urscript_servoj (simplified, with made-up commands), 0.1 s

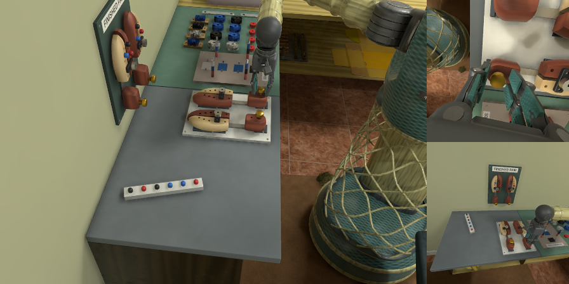R joints 101 109 80 141 -92 -93 7, 362 -507 97, -1 1 -100, 43 -90 -1, 37. Torso joints 589. Base. Camera 1328 98 953, -53 -46 -71, -66 75 2
servoj([1.7633, 1.9020, 1.3926, 2.4606, -1.6040, -1.6302, 0.1170])
rq_move(170)
set_torso([0.589])
set_base([0.000, 0.000, 0.0000])

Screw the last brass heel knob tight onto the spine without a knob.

servoj([1.7643, 1.9045, 1.3936, 2.4609, -1.6005, -1.6275, -0.3214])
set_base([0.000, 0.000, -0.0002])
